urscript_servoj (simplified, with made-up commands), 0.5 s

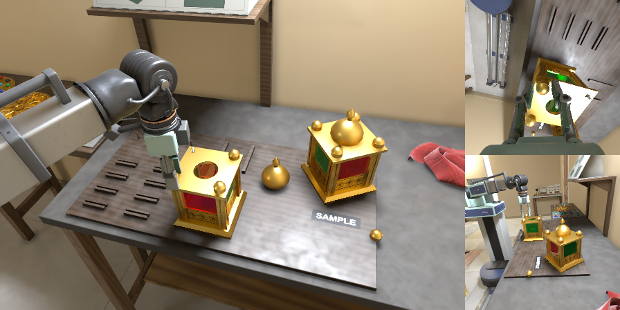R joints -62 95 81 81 0 -95 -137, 342 545 174, 0 0 -100, -33 94 0, 34. Torso joints 662. Camera 628 131 659, -26 70 -67, 95 30 -6
servoj([-1.0795, 1.6513, 0.081, 0.081, -0.0006, -1.6546, -2.3982])
rq_move(165)
set_torso([0.662])

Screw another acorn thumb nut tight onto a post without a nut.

servoj([-1.0789, 1.6514, 0.080, 0.080, 0.0006, -1.6546, -2.2125])
rq_move(227)
